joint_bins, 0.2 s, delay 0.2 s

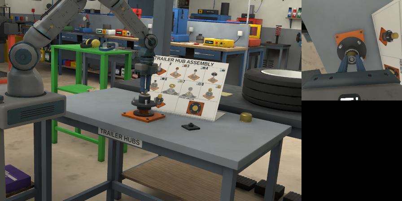R joints 43 36 14 98 -11 47 -107, 505 -289 955, 0 0 -100, 99 -13 0, 23. Torso joints 554. Base. Camera -862 -1286 1290, 80 56 -22, 59 -81 6

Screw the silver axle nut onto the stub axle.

113 127 108 129 143 126 197 0 128 128 128 128
